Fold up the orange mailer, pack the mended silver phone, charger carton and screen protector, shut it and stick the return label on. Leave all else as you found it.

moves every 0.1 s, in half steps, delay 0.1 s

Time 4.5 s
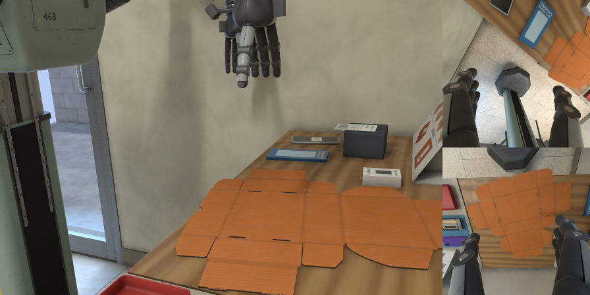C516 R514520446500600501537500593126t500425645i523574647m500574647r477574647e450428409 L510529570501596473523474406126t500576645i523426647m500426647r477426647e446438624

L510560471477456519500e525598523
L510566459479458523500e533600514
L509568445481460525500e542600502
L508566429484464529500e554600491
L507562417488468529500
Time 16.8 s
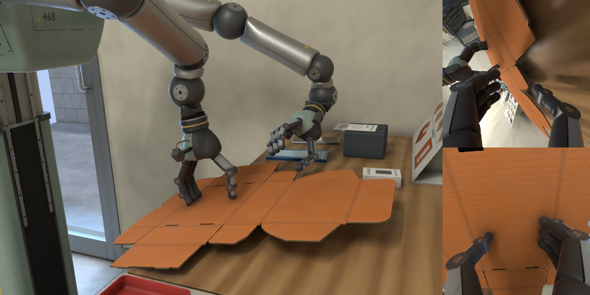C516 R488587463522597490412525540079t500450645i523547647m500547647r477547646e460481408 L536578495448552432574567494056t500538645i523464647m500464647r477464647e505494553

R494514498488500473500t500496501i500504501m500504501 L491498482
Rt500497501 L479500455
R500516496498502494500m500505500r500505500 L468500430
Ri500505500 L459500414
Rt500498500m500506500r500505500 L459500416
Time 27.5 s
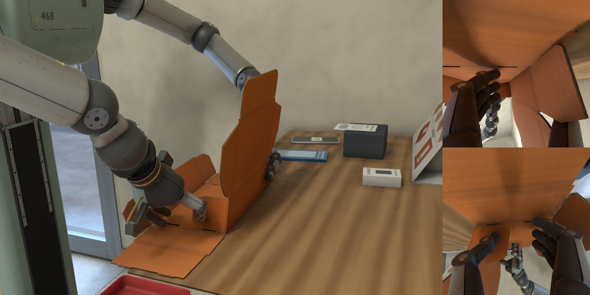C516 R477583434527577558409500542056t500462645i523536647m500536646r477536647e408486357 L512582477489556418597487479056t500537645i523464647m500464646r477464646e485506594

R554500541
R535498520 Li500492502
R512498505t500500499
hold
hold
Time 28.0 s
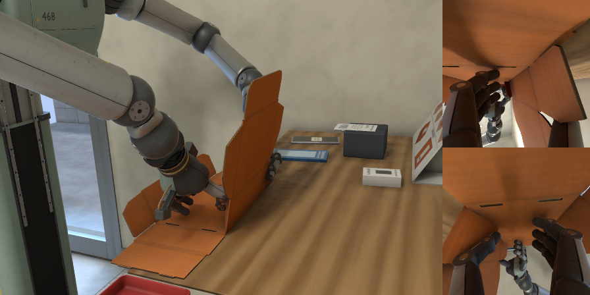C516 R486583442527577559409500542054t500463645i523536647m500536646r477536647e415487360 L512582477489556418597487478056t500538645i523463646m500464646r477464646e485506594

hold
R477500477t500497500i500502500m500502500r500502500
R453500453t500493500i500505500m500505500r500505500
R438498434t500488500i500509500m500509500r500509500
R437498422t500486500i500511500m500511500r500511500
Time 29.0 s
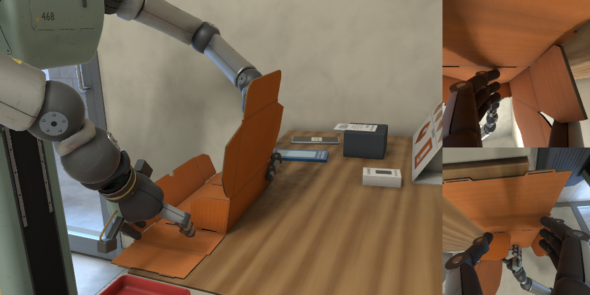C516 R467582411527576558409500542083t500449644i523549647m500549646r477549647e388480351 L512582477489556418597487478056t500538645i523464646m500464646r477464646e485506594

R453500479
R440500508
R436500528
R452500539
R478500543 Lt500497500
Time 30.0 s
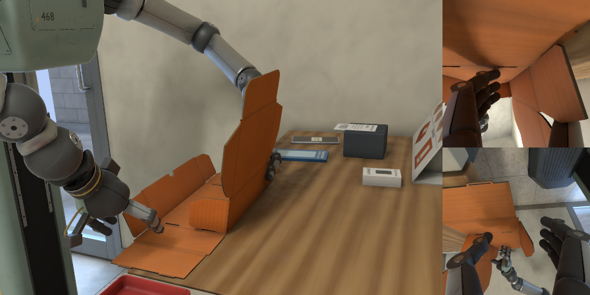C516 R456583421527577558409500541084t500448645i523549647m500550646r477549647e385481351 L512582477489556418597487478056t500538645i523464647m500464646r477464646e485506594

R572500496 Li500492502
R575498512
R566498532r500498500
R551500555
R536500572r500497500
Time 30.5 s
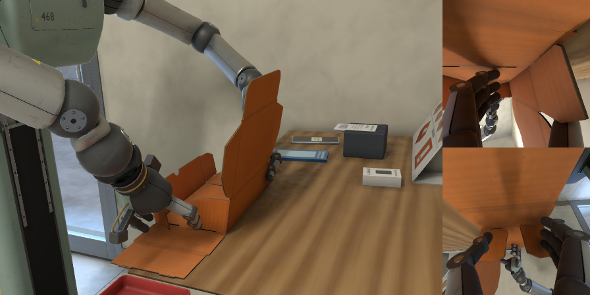C516 R474582425526576559409500541083t500449645i523549647m500550646r477552646e401484354 L512582477489556418597487478056t500537645i523464646m500464646r477464646e485506594

R515500577e545510515 Li500492503
R496500568
R492500541 Lt500498501
Rt500499499
Rr500501500
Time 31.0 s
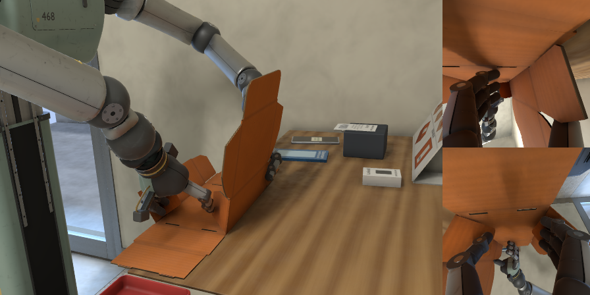C516 R476582441527577558409500541083t500449645i523548647m500550646r477548647e408486357 L512582477489556418597487478056t500538645i523464647m500464646r477464646e485506594

R500500500i500502500 Lt500497500
hold
Ri500503500r500501500
R500500502
Lt500497499
Ri500504500
hold
Rt500499501
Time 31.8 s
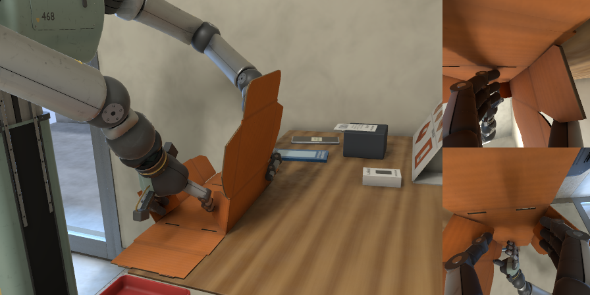C516 R476582441527577559409500541084t500448644i523549647m500550646r477549647e409486357 L512582477489556418597487479056t500538645i523464647m500464646r477464646e485506594

Ri500504500
R500500496
R500502472i500504500
R499502442i500504500 Li500492502
R483496423i500501500
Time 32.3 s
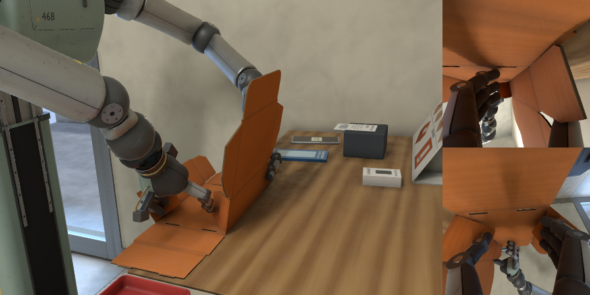C516 R476583437527577559409500541084t500448645i523552647m500550646r477549647e406485356 L512582477489555418597487478056t500538645i523464647m500464646r477464646e485506594

R463490418500500498500t500501500i500498500
R441492419500500492500
R428500428497500486500 Li500493502
R416510437495500478500
R409516445492498472500
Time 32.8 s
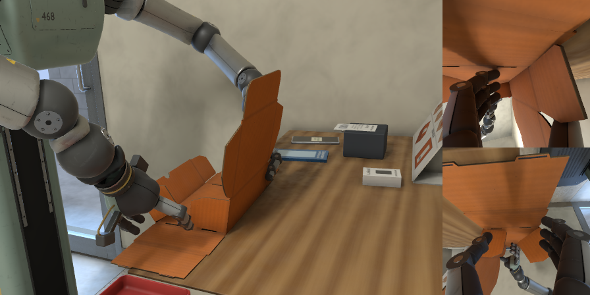C516 R463582416533575557409508541084t500448645i523551647m500550646r477550647e380481351 L512582477489556418597487478056t500537645i523464646m500464646r477464646e485506594

R407518449492498470500
R409518451492500470500
R419516457494500474500
R432514464495500478500
R459508476497500486500 Lt500498500
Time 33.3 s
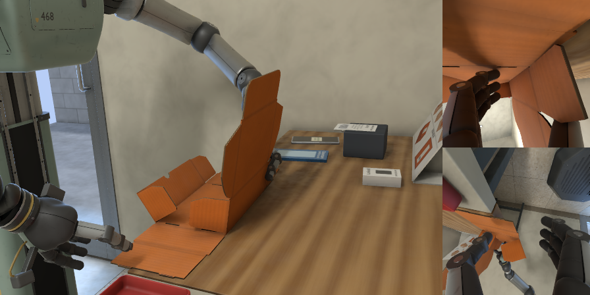C516 R439586402551568553414534539084t500448645i523550647m500550646r477550647e354477354 L512582477489556418597487479056t500538645i523464646m500464646r477464646e485506594

hold
hold
hold
hold
Li500493503
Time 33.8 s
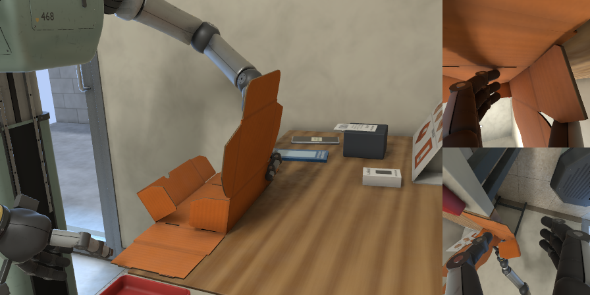C516 R436587400553566552416537539084t500448645i523550647m500550646r477550647e352477354 L512582477489556418597487479056t500538645i523464646m500464646r477464646e485506594

R500518502500500498500
R500552504500498494500
R500570506500498494500
R502562508498500494500
R507544520498500496500
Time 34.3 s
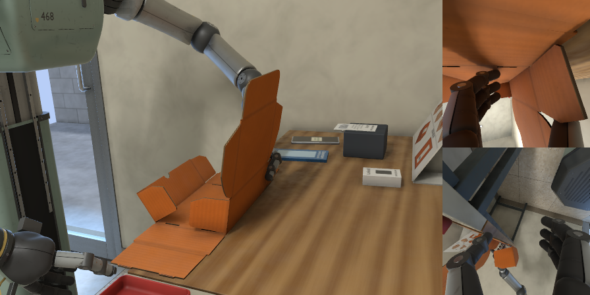C516 R436599401556564553417541538084t500448645i523550647m500550646r477550647e362484353 L512582477489556418597487478056t500538645i523464646m500464646r477464646e485506594

R514522537
R521502545
R520488541
R514468533 Li500492502
R511444521498502500500
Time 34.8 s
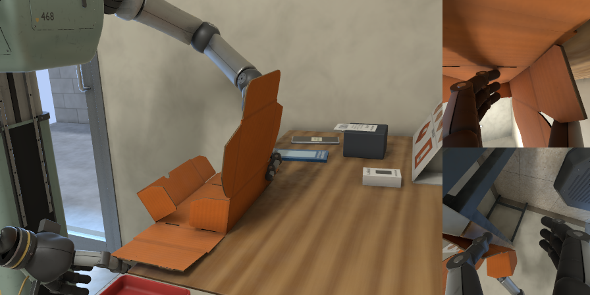C516 R441599411556564552417542537084t500448645i523550647m500550646r477550647e366487353 L512582477489556418597487478056t500538645i523464647m500464646r477464646e485506594

R513426521
R520414535498500500500t500500499
R525418553
R528428566498500502500
R529444578498506504500
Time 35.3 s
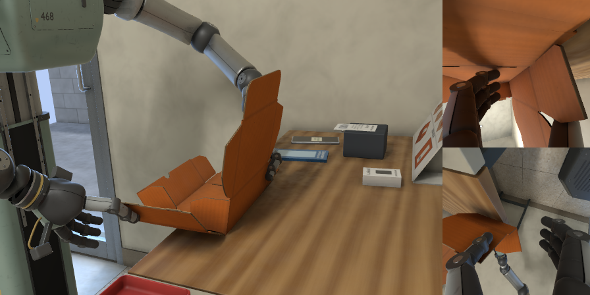C516 R446578422556566550417542538083t500449645i523550647m500550646r477550647e359480353 L512582477489556418597487479056t500538645i523464646m500464646r477464646e485506594

R533458588496514502500t500499500
R535474588492526498500
R532490574492540496500
R531498550494540498500
R535502524496528500500
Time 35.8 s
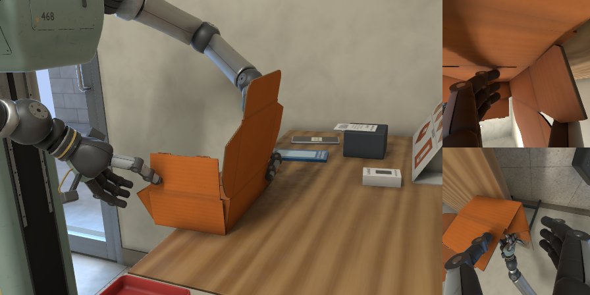C516 R455572441567568530430545556084t500448644i523550647m500550646r477550647e376494354 L512582477489556418597487479056t500538645i523464646m500464646r477464646e485506594

R544504503498516500500
R552504495498510500500t500501501 Li500493503
R552504499500504504500e554496503
R547508509503500510500
R541512520505492518500
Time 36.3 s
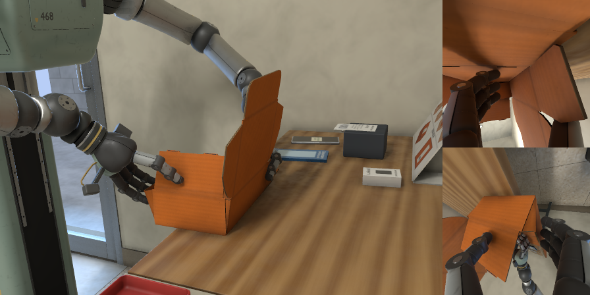C516 R467573442567570524434543562084t500448645i523550647m500550646r477552646e389497355 L512582477489556418597487479056t500538645i523464647m500464646r477464646e485506593

R533514520508482528500
R525516509504474536500r500497501
R510518495496468538500 Lt500497499i500492502
R497520486490464537500r500496501
R491524482486458535500t500506501r500497500
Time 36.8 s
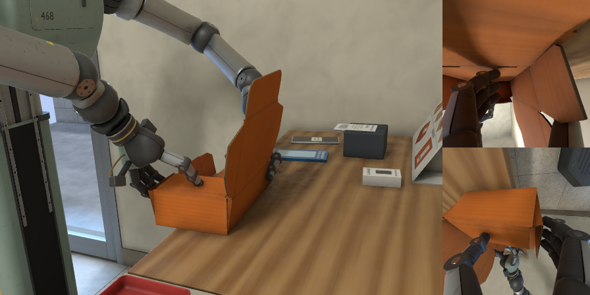C516 R470573445542583536413525543090t500442644i523550647m500550646r477550647e406486356 L512582477489555417597487479056t500538645i523465647m500464646r477464646e485506593

R491526481484454531500t500508501r500500499e567466518 Lt500496500i500491502
R493526482485452525500t500511502e561470520
R493526484487450521500t500513502r500501500
R491526486487448521500t500515502
R489526487487448521500t500517502 Li500491502
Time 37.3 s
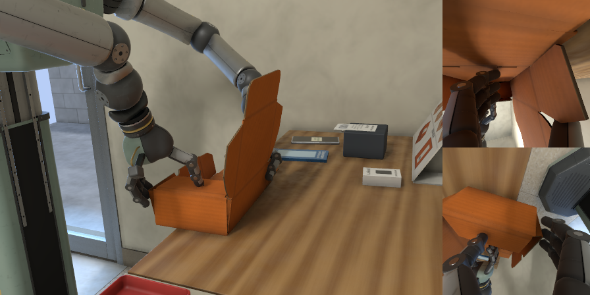C516 R469573440520592534402521501093t500440643i523550647m500551646r477550647e416478359 L512582477489555417597487479056t500538645i523464646m500464646r477464646e485506593

R487524489487448521500t500519503
R485524489487446521500t500521503
R483524489485446521500t500522502
R479524487483446521500t500524502
R477524487483446519500t500526502e565480542
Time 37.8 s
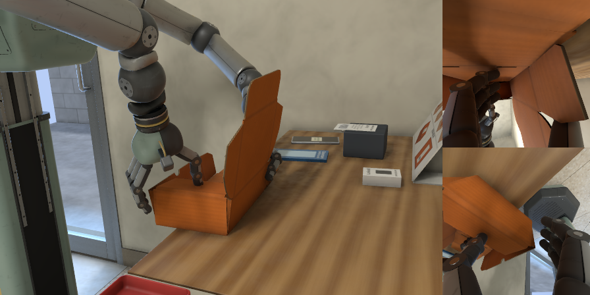C516 R469573436504596527411516456093t500439644i523550647m500550646r477550647e425472364 L512582477489555417597487479055t500537645i523464646m500464646r477464646e485506594

R475524489485456519500t500528502
R476524493489478519500t500530501
Rt500531501
Rt500532500 Lt500498500
Rt500533500
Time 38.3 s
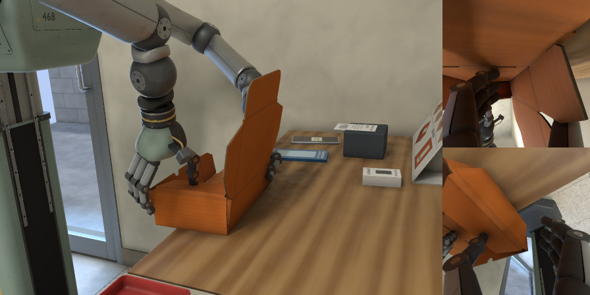C516 R469573435499597523420513441092t500441644i523550647m500550646r477550647e429469366 L512582477489555417597487479055t500537645i523463646m500464646r477464646e485506594

Rt500534499
Rt500535499
Rt500535498
Rt500535498
Rt500535498
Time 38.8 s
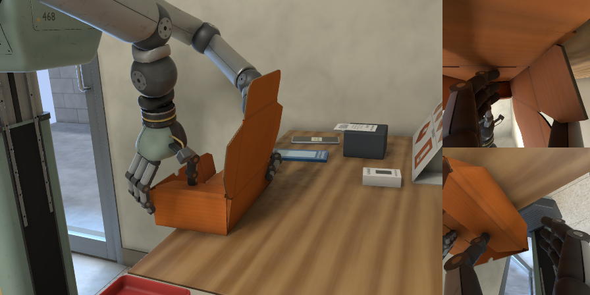C516 R469573436499597523420513441088t500445645i523550647m500550646r477550647e430469366 L512582477489555417597487479055t500537645i523464646m500464646r477464646e485506594

Rt500535497 Lt500498500
Li500492503
hold
hold
L490532503t500498500
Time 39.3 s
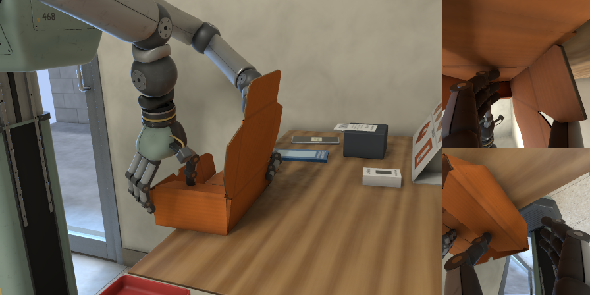C516 R469573436499597523421513440086t500447644i523550647m500550646r477550647e430469367 L512582477489555417597487479056t500538645i523464647m500464646r477464646e485506594

Li500492502
R473524488
R473510486495502516500 Lt500498500
R471496484501508514500
R469494484509520510500t500527497
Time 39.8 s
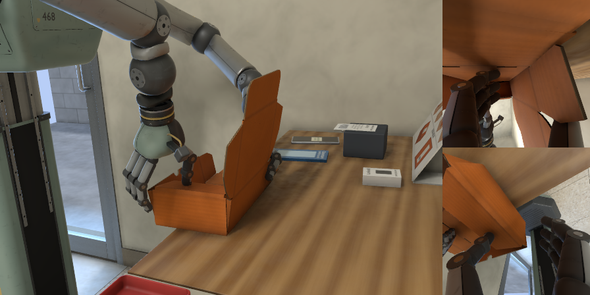C516 R467571435497597525419512443071t500462644i523550647m500550646r477550647e427469365 L512582477489555417597487479056t500538645i523464647m500464646r477464646e485506594

R467498490516530503500t500515498
R466500496520536501500t500504500
R468500498522538499500t500495502
R470500502522540495500t500489503 Li500492502
R472502504522538493500t500485503
